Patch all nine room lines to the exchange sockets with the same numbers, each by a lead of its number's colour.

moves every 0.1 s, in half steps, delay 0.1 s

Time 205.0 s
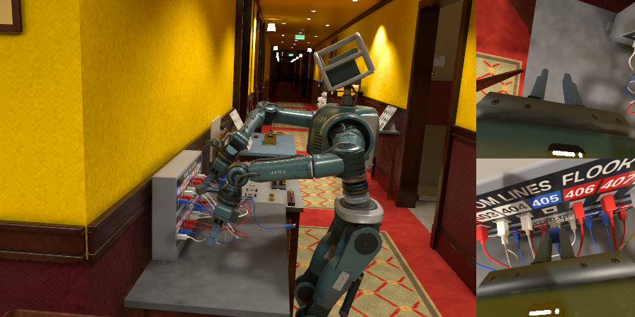C512 R466613655441581506511501599015e527550718 L481627550467594504510499599029e574563545

hold
hold
hold
hold
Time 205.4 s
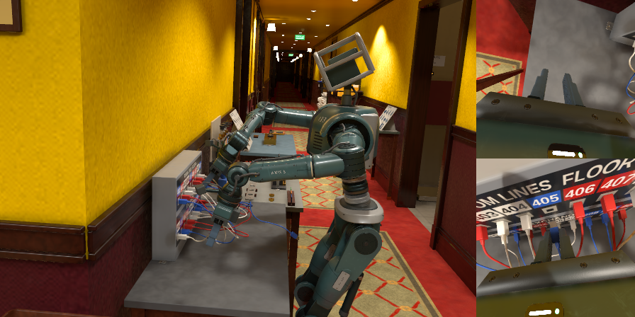C512 R467613654442581506511501599015e527550718 L481627550467594504510499599029e574563545

hold
hold
hold
hold
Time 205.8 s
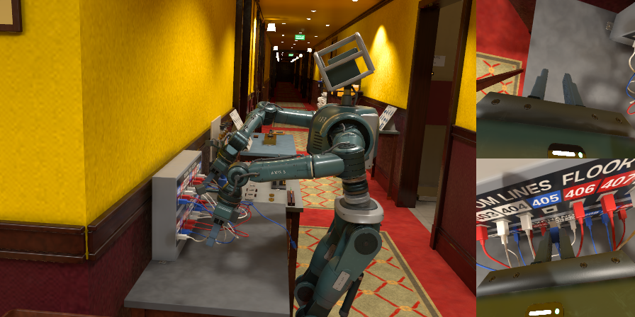C512 R467613654442581506511501599015e527550718 L481627550467594504510499599029e574563545

hold
hold
R490500501
R479498500
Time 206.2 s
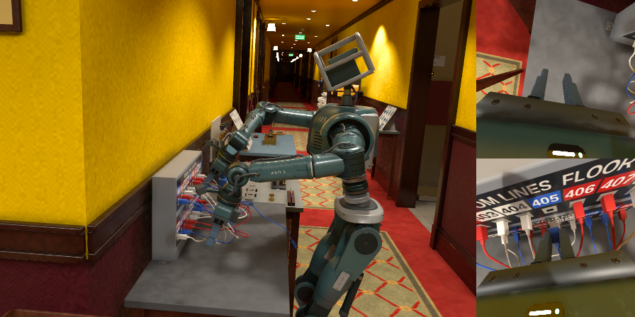C512 R467613655442581506511501599015e527550718 L481627550467594504510499599029e574563545

R479500500
R482500501
R484500502
R484502502
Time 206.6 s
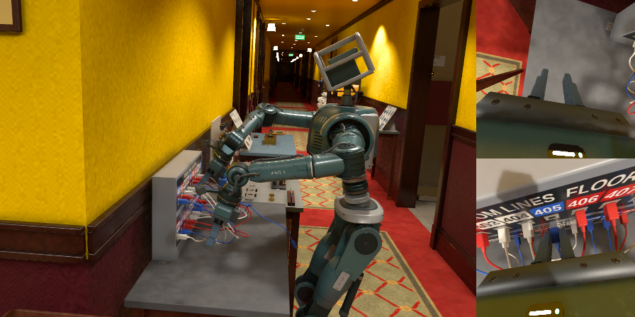C512 R462613655442581506511500599015e527551717 L481627550467594504510499599029e574563545

R482502503
R478500504
R470500504
R468500505
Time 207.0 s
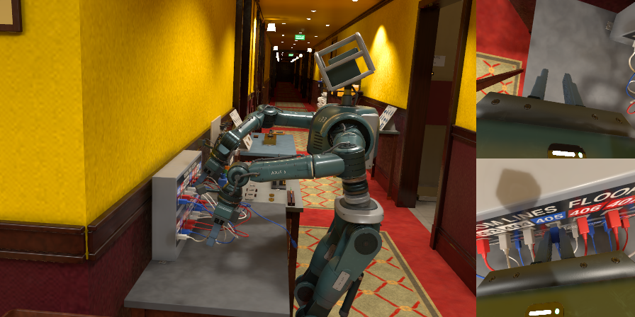C512 R459613655442582506510500599015e527554715 L481627550466594504510499599029e574563545

R468502505
hold
L496504499500500500500
hold
